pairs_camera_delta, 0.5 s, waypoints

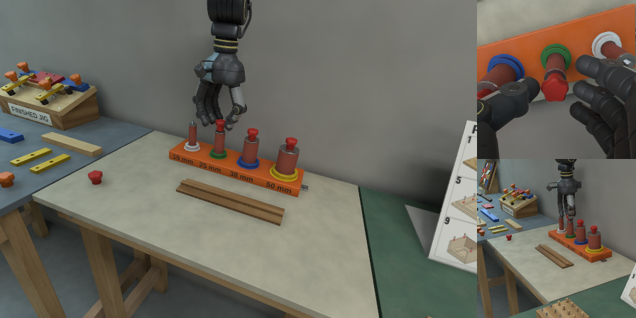R -51 -112 674, -11 86 49, -79 -37 49, 37, tips 0 -31 176, 30 28 178, 0 29 178, -30 28 178. Camera 384, 12 -86 -49

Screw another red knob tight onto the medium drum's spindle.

position x=+0 y=+2 z=+0 rotation rx=+6.2 ry=-48.8 rz=-27.7 grip=+1 thumb thumb_x=+0 thumb_y=+0 thumb_z=+0 index index_x=+0 index_y=+0 index_z=+0 middle middle_x=+0 middle_y=+0 middle_z=+0 ring ring_x=+0 ring_y=+0 ring_z=+0
